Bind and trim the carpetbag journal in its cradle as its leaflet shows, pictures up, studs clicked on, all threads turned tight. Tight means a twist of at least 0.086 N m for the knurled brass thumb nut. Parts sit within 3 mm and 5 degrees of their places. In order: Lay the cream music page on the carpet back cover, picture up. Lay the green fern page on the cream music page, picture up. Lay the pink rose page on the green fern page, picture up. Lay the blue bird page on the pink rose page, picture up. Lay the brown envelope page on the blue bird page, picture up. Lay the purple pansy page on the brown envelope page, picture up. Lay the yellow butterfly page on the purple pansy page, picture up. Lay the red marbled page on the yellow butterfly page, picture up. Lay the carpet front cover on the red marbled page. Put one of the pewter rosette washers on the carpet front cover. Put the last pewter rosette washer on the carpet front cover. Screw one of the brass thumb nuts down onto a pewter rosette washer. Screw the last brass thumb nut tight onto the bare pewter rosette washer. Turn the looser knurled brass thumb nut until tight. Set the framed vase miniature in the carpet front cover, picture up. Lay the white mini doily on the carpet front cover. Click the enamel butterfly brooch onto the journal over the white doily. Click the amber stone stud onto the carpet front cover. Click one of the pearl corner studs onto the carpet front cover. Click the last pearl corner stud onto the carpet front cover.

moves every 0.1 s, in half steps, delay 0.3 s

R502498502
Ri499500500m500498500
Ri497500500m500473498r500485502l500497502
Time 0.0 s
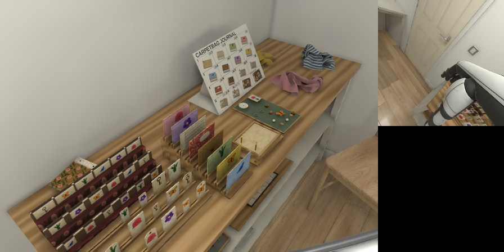C540 R455628274500600500406500535136t521485675i530648677m506649678r482650673l460647646e590553282

R500500500i494500500m501437479r501441491l502469509
Ri493500499m502423446r502417458l509424494
Rm503446439r503431425l510414454
Rm502478458r502469435l506446436
Rl501487452
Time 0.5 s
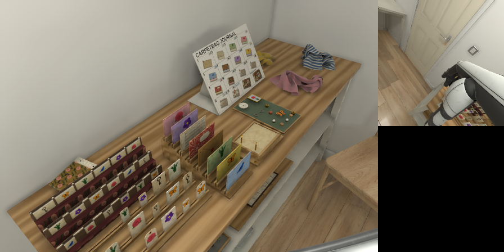C540 R455628274500600500406500535118t521484675i525648677m506599666r483607670l462626654e590553282

Rm500499491r501500492l499502479
Ri500501500m500500493r501500497l501502491
R507498509500504498500t500506501i500496500
R514498519500508496500t500511501i500490500l501500498
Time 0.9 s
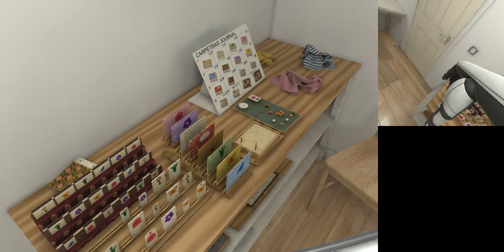C540 R455628274500600500406500535097t521484675i522643678m509562612r485557596l469555591e590553282

R524498539501514494500t500513501i500488500
R537498558503524490500t500513500i500489500
R549496577505534486500t499512500i499488500
R559494592506540482500t499512500i499488500
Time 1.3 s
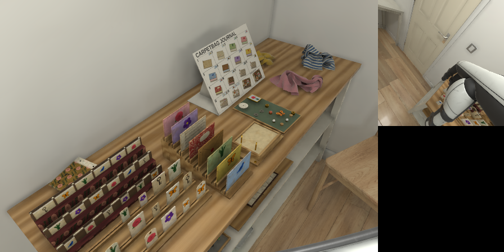C540 R457627277502600500408502539084t522493676i522635678m509562605r486557594l470555585e590554282

R566492603506544478500t500513500i500489500
R568494603508546479500t500512500i500489500
R570494603510548479500t500511500i500488500
R570494603512548477500t500510500i500488500
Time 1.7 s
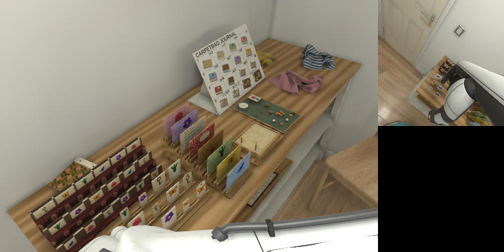C540 R469627294512599500422509562061t521509677i521620678m509562605r486557594l470555585e594554280

R572494603514548477500t500510500i500487500
R574494604514548477500t500510500i500487500
R577492600514548477500t500510500i500487500
R577494600514550477500t500510500i500487500
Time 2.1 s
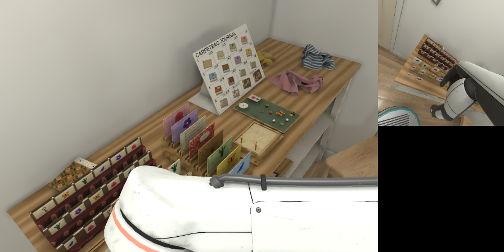C540 R485625316525597498451515586040t521523677i521605678m509562605r486557594l470555585e592554277

R577494600514548477500t500511500i500493500
R577492598514548477500t500511500i500493500
R572492589514544479500t500511500
R561494576514536481500t501503499i501492498
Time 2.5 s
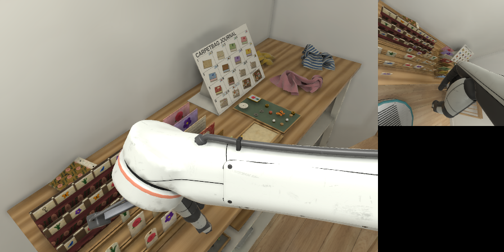C540 R503624338537593493488512599019t521535677i522589679m509562605r486557594l470555585e586553274

R549496557510528483500t502513496i503484495m500500497r500501497l501501497
R532496539507518489500t500503500i500501500m500500501r499500500l501500500
R518498522507510493500t500507499i500496499m500500499r500500499l500500499
Rt501512496i502491496m500500496r500501496l500500497
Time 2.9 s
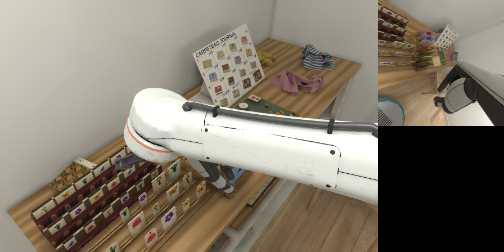C540 R518622355545588487520504598004t522546676i523581678m509562605r486557594l470555585e576552277

Rt499498501i499504501m500500501r500500501l500500501
R502500500i498510503
Rm500500503r500500503
Rt500497501r500500501
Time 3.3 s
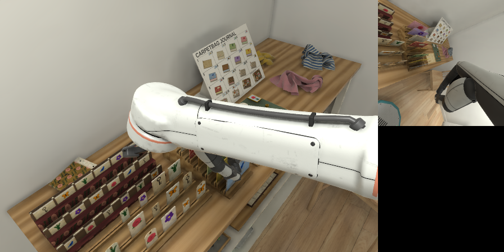C540 R522622359548587486527500596000t522556674i524573675m509562602r486558590l470556582e573551279

R500498500
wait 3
R500496500
R500484500e498486500
R502470500e500468500
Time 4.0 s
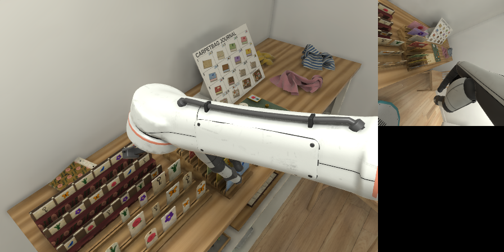C540 R522622359548587487527500596002t521549677i522583678m509562605r486557594l470555585e572551279

R502456500e500458500
R502448500e500458500
R500448500e500458500
R500456500e498458500
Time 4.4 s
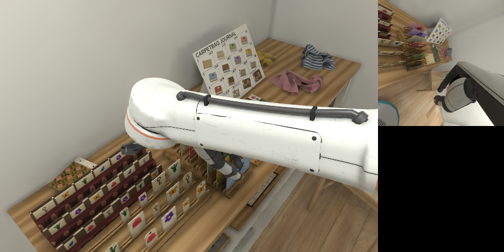C540 R522618359548587487527500596002t521549677i522583678m509562605r486557594l470555585e572548279

R502460498e498458500
R502460498e500458500
R500458500e498458500
R500458500e498458502
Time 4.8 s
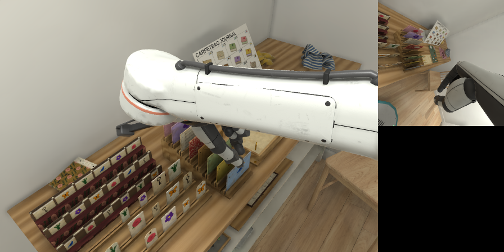C540 R522607359548587487527500596002t521549677i522583678m509562605r486557594l470555585e573539279

R502462500e498458502
R502476500e498464502
hold
hold
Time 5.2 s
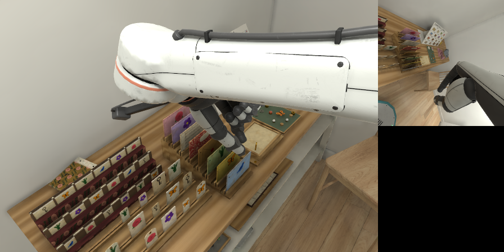C540 R522598359548587487527500596002t521549677i522583678m509562605r486557594l470555585e573530279

hold
hold
hold
B500499499
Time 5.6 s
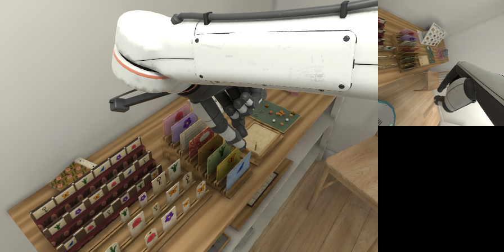C540 R522596359548587487527500596002t521549677i522583678m509562605r486557594l470555585e572525279

B502494495
B504484488
B506472481
B508462474
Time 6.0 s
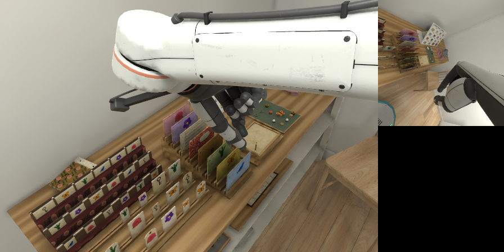C540 R522595360548587487527500596002t521549677i522583678m509562605r486557594l470555585e572525279

B510453467
B511446461
B512441458
B513437455
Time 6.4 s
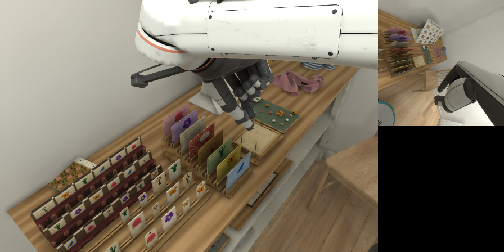C540 R530595377547587484533499594002t521549677i522583678m509562605r486557594l470555585e574525291

B513436455
B512436455
R502498498 B512438456
B511445460
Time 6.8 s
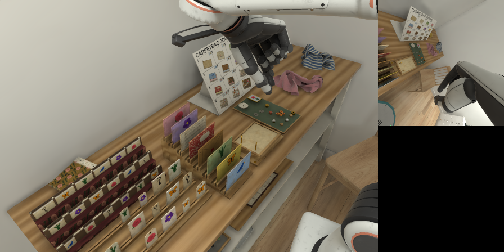C540 R548595410545587478545500589002t521549677i522583678m509562605r486557594l470555585e581525318

B510451464
B509459470
B507468477
B505478485
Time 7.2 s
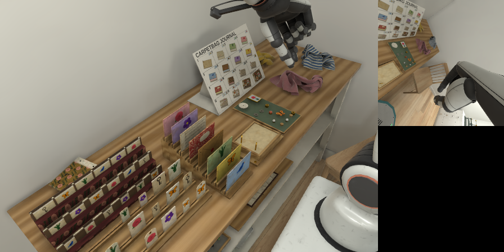C540 R571595440541587472557500582002t521549677i522583678m509562605r486557594l470555585e592525345

B502489493
hold
hold
hold
